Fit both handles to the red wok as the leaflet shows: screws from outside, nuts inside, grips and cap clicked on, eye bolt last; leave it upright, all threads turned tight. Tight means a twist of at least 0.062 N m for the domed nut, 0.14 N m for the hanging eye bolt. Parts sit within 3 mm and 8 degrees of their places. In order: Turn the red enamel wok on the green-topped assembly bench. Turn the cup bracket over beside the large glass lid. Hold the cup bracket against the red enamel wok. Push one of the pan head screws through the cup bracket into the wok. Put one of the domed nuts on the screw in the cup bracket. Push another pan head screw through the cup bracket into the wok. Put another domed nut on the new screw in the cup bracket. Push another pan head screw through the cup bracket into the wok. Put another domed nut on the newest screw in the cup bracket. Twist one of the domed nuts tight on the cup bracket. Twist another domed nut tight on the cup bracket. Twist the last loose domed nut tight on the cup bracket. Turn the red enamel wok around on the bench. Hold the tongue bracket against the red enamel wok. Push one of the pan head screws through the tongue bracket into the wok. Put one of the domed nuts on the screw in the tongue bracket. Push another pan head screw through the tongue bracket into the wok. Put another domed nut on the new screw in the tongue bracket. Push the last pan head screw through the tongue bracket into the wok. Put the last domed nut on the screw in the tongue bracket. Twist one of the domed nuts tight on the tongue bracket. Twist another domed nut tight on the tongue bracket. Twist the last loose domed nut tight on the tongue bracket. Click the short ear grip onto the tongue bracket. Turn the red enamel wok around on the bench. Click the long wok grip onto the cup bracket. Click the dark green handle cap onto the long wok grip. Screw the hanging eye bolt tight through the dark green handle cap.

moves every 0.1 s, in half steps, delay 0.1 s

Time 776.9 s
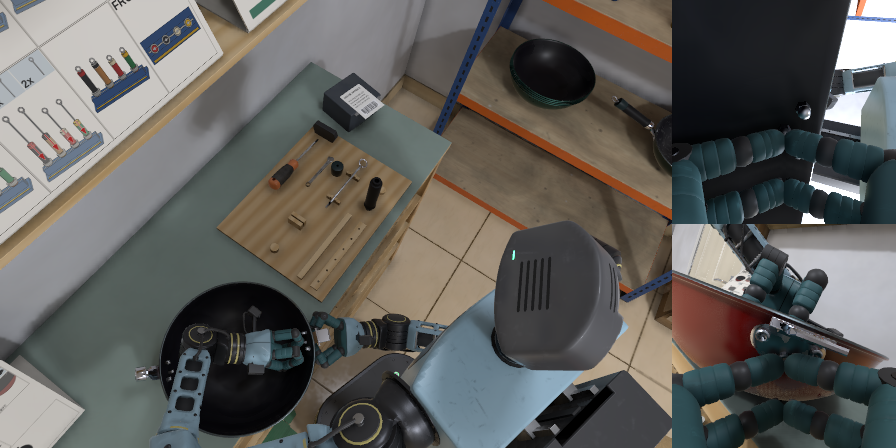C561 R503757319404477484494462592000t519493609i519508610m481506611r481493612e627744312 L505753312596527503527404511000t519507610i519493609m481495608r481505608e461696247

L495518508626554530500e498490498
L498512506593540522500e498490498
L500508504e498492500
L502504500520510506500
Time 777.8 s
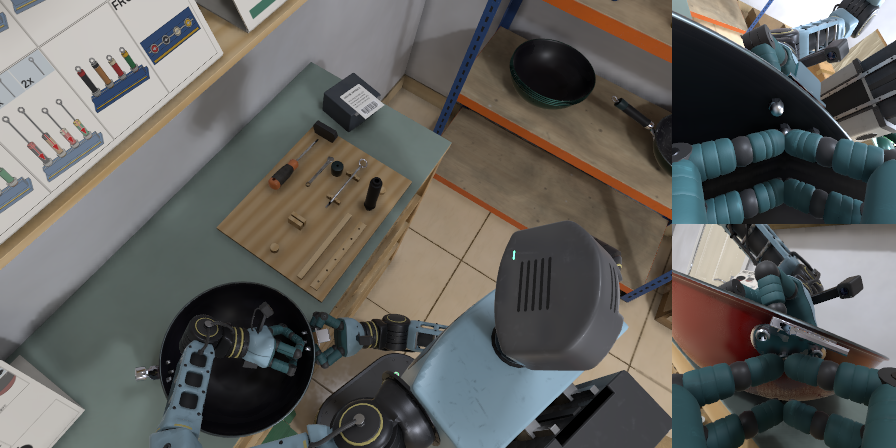C561 R504757319404477484494462592000t519493610i519508609m481506611r481493612e627744312 L504756313590545500533434433000t519507610i519493609m481495608r481505608e461694246

Lt500502500i500498500m500498500r500502500
Lt500505500i500495500m500496500r500504500
L504500500t500508500i500492500m500493500r500506500
Lt500507500r500506500
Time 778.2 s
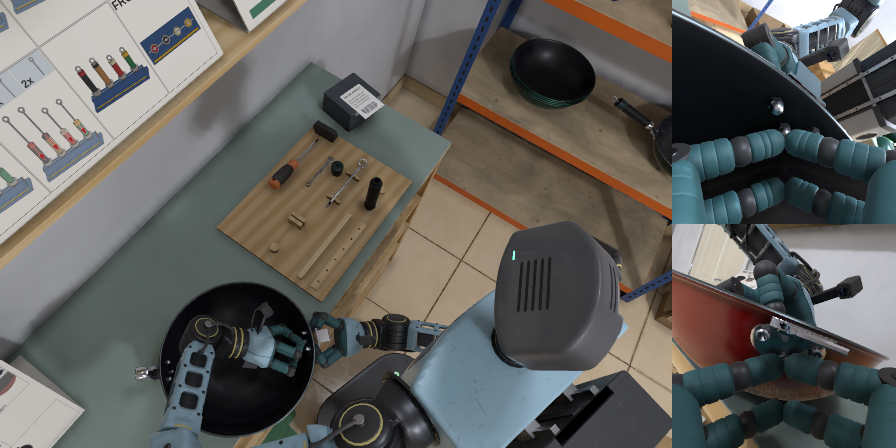C561 R503757319404477484494462592000t519493609i519508609m481506611r481493612e627744312 L504756313590545500533434433000t519508610i519493609m481493609r481507609e461695246

Lt500503499m500495500
Li500499500
hold
hold
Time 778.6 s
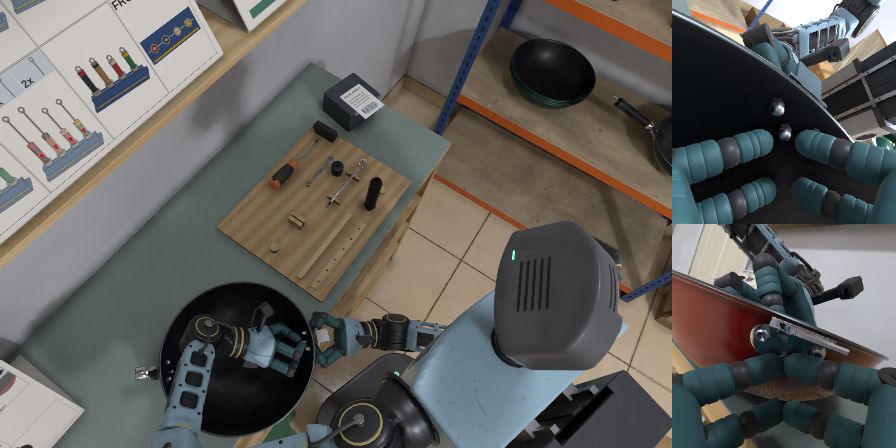C561 R503757319404477484494462592000t519493610i519508609m481506611r481493612e627744312 L504756313589545500533433434012t519514609i519486609m481486609r481513609e461695247

L502496496478492496500
L503490492441474487500
L505484490403458478500
L509480491380448472500
L510478495370446469500
